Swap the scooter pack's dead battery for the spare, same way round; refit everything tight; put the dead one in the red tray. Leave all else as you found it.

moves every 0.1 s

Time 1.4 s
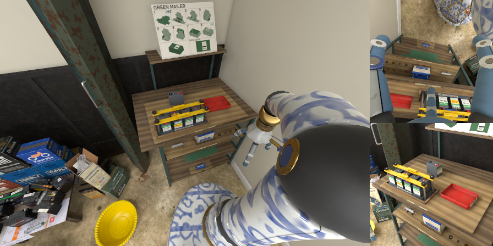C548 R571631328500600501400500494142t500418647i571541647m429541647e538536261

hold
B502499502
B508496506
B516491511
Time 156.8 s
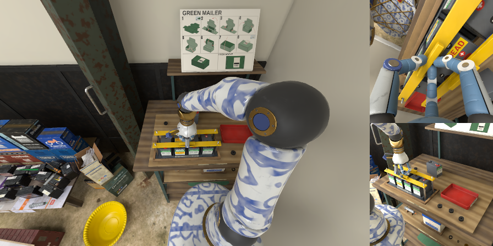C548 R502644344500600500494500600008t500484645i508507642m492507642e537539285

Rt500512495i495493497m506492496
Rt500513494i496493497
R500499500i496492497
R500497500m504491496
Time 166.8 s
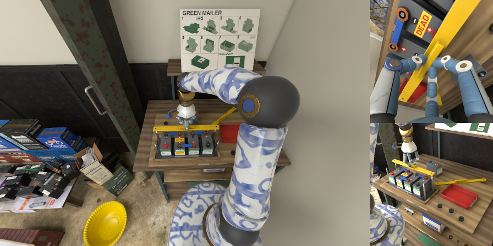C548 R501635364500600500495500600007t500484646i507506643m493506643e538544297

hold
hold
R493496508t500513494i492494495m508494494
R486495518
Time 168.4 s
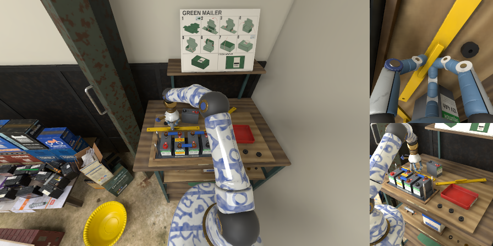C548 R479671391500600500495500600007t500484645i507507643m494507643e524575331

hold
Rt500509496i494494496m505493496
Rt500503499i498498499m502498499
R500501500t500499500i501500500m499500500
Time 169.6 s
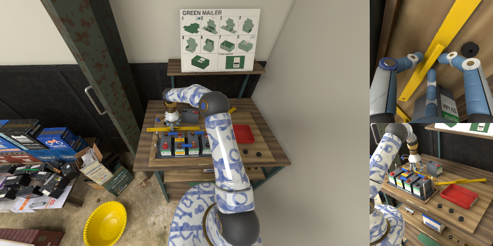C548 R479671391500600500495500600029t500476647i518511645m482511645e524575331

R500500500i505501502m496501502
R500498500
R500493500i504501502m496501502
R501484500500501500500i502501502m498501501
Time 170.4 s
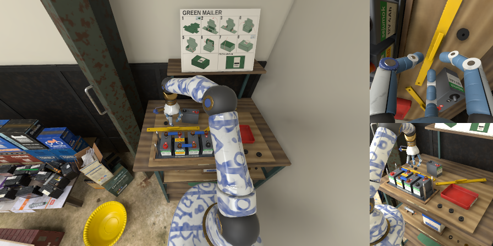C548 R481654388500600500510500599033t500476647i521513647m479512647e526566324

R517458460500522500500
R519468454499522500500i500499500
R519482455499518500500e513469460
R517495461499514499500e511478468
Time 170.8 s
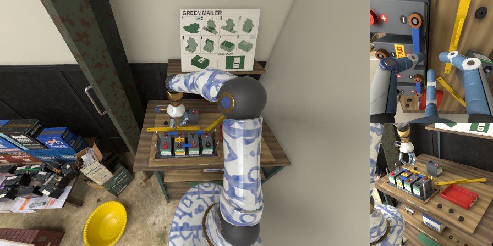C548 R488640371500600501539499592032t500476647i521512647m479512647e531549307

R511504473499508499500
R506507486
R503506495
R501502499499500500500
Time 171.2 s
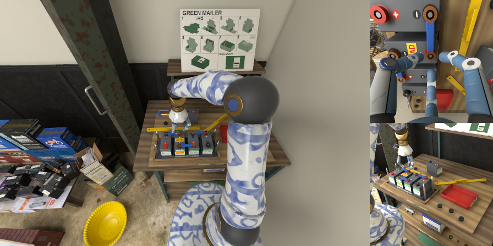C548 R492643363500600501545499589032t500476647i521512647m479512647e533546301

hold
R500500500
R500501500
R500506499
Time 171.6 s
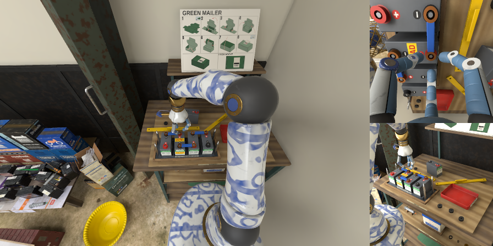C548 R492643363500600500545500589032t500476647i521512647m479512647e533546301

R500512499
R500514499
R500513500
R500509500
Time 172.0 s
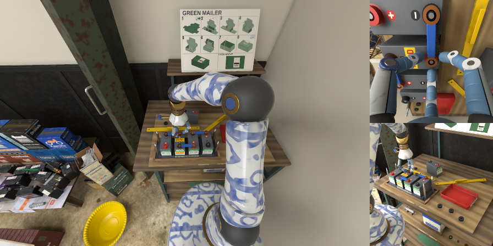C548 R492648363501600500545500589032t500476647i521512647m479512647e532547303

R500506500
hold
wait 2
Rt500505500i495498500m504497500
hold
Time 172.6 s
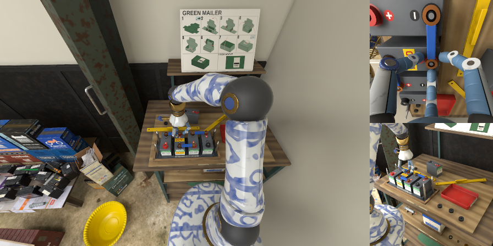C548 R492649363500600500545500589030t500477647i520511647m480512647e532548304

Rt500505500i495497500m504497500
Rt500505500i500500499m505497500
Rt500502499i496497498m503499499
Rt500504498i491494496m506497497
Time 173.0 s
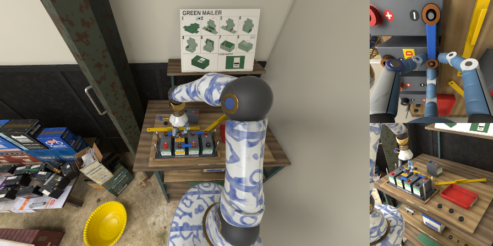C548 R492649363500600500545500589022t500483647i519511647m484509647e532548304

Rt500504497i491494496m506497496
Rt500505497i490493495m507496496
Ri490493495
Rt500505498i489492494m507496496
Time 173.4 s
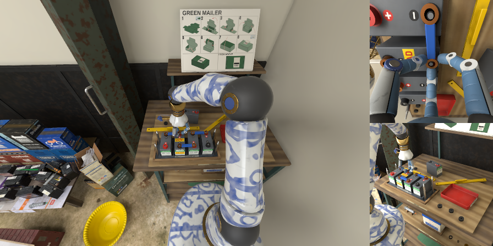C548 R492650363500600500545500589019t500484645i517512647m486508645e532548304

R500497499t500506497i488491493m508495495
R500493499t500507497i487490493m510495495
R500490499t500508497i487490493m510495495
R500488500t500505498i495496498m506497498
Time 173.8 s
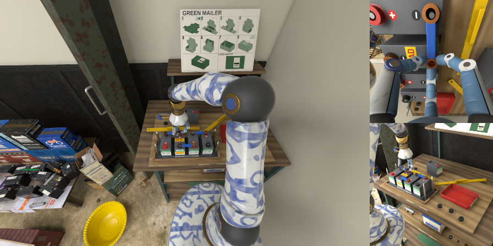C548 R492647363500600500545500589016t500484646i514509645m487507645e532547303

R500488501
R500490500t500506497i493495497m507497497
R500494500t500507496i491494495m508495495
Rt500508496i489494494m509494495
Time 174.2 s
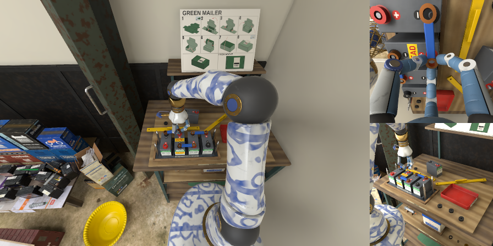C548 R491643363500600500545500589016t500484645i515509646m487507645e532546301

hold
hold
R505492505500499500500m508495496
R512485513500497501500
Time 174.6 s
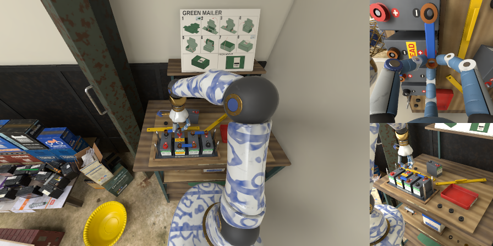C548 R493641364500600500544500590016t500484645i514510646m487506645e533546301

R525488525500493501500
R536495536500489500500
R543500544500487500500
R545501546500485500500
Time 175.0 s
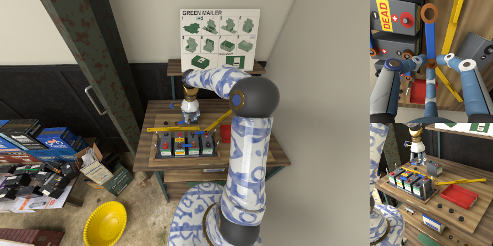C548 R508639380500600500529500596016t500484645i514510646m487506645e538550307

R546501546500484500500
R546501546500484500500
R546501546500485500500
R545501546501485500500
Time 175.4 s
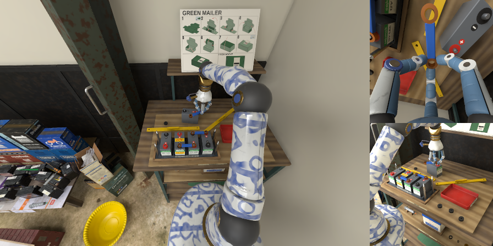C548 R527640400499600499507501600016t500484645i514510645m487506645e545561320

R545502546501484500500
R543505544501484500500
R534522535501484499500
R523540523501485499500
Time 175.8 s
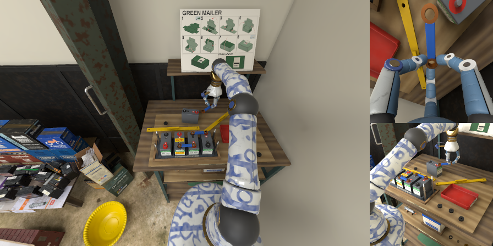C548 R543646416500600499484501599016t500484645i514510645m487506645e549579334

R511553512501485500500
R502557504501486500500e511519507
R498550500501491500500e508514505
R498538500501495500500e504511504
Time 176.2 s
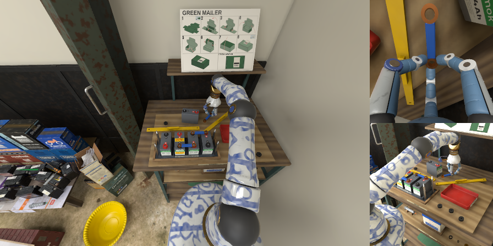C548 R544667418500600499468500595016t500484645i514510645m487506645e552589338

R499523499
R500512499
hold
R500501500t499505498i495495498m504497498
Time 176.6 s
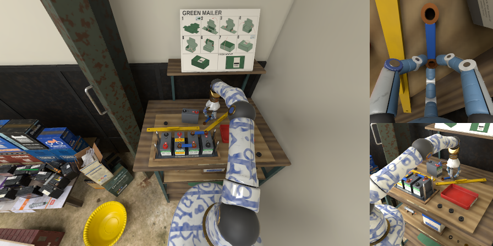C548 R544673418500600500467500594016t500484645i514510645m486506645e553591339

hold
hold
Rt500503499i497498499m503498499
Rt500501500i500500499m501500500
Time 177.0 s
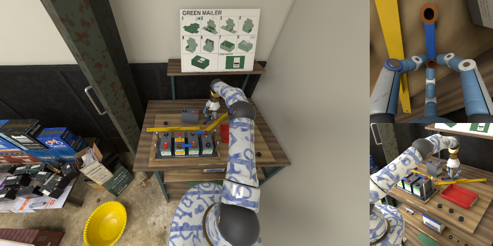C548 R544673418500600500467500594017t500484645i514510646m486506645e553591339

Rt500499500i500501500m499501500
Rt500499500i501501500
Rt500498499i502501499m498501499
Rt500497500m498501500
Rt500497500i502501500m498501500
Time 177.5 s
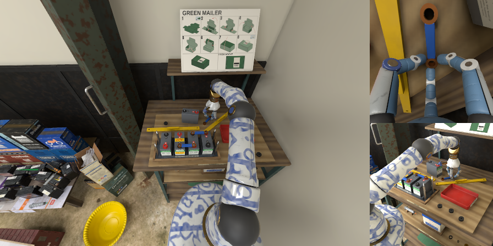C548 R544672418500600500467500594021t500482645i516511646m484507645e553591339

Rt500497501i503501501m497503501
Rt500497501m497503501
R500499500i503500501m497503501
R500494500
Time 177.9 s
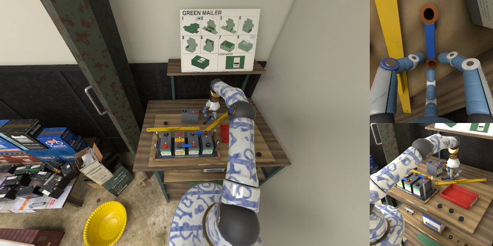C548 R544672418500600500467500594029t500477646i519512646m481510646e553591339

R499487500t500499500
R498475497500502500500t500499500
R496461492500506500500
R491455480500511500500
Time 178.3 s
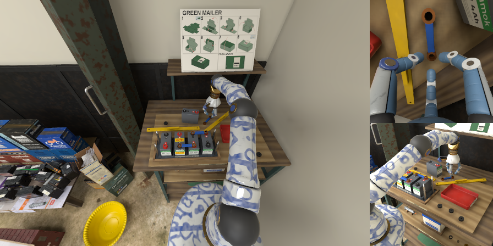C548 R544662416500600500471499596031t500476646i520512647m480511646e552585336

R483459463499515500500
R478467450499518500500
R475473444499519500500
R474477442499519500500
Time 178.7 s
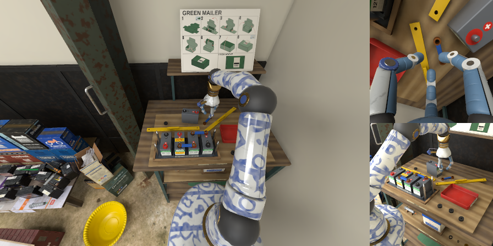C548 R535648398500600501494499600031t500476646i520512647m480511646e551562321

R473479442499518500500e489459454
R473483442499518500500
R472489440499519500500
R472494440499519500500
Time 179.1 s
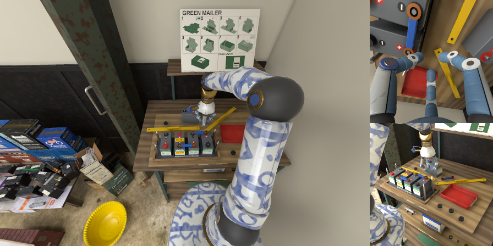C548 R524641374500600501521499598031t500476646i520512647m480511646e545546301

R472496439499518501500
R473498443499516501500
R476501449498512500500
R482504462498508500500
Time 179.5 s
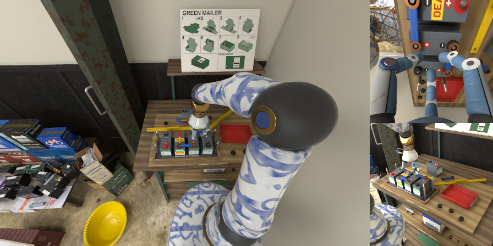C548 R514640350500600501542499591031t500476646i520512647m480511646e538538282

R490507478
R495507490
hold
hold
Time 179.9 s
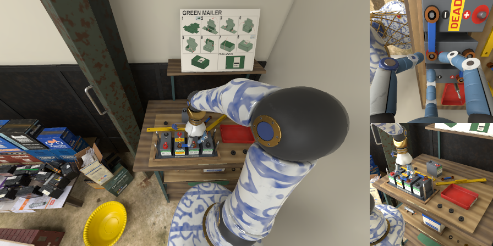C548 R511642344500600500545500589031t500476646i520512647m480511646e537538279

hold
R501507501
R501513501
R500515501
